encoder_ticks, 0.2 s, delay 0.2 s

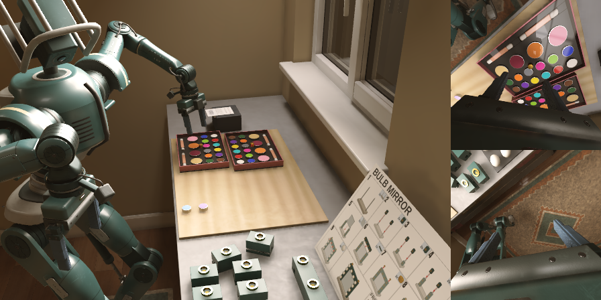R joints 26 100 -6 111 -74 105 -159, 322 -451 319, 0 0 -100, 0 -100 0, 110. L joints 48 111 -70 124 -87 56 -12, 285 458 127, 16 -7 -98, 44 90 0, 71. Torso joints 372. Base. Camera 754 -1053 878, -20 86 -48, 98 21 -3
2343,3186,1980,3314,1209,3246,235,110,2594,3316,1248,3458,1060,2680,1908,71,372,0,0,2048

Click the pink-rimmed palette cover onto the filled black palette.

2342,3185,1982,3314,1209,3246,235,110,2613,3423,1269,3606,1075,2686,1963,80,372,0,0,2048
